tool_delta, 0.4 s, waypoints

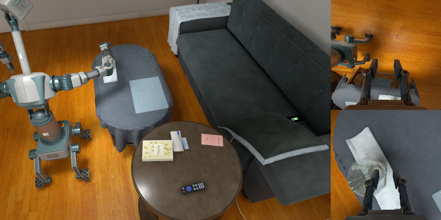R -526 1376 1881, 9 90 42, 97 1 -23, 36. L -1252 1208 1484, 0 100 0, -35 0 94, 42. Base. Camera 1521, 1 75 66, 100 -1 0

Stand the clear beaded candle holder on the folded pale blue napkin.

R510493436 L500500500 B500500500
